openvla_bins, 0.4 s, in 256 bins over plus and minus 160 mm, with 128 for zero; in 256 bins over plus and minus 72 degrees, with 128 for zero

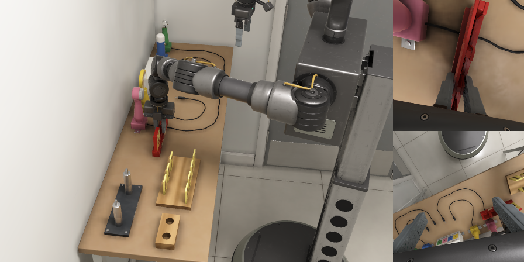R 166 -343 1696, -2 77 64, -33 60 -73, 110. L -142 -8 1854, -2 77 64, 99 9 -8, 17. Base. Camera 1239, 2 -77 -64

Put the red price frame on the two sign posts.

128 128 128 128 128 128 255 128 120 119 128 128 128 1 128 128 128
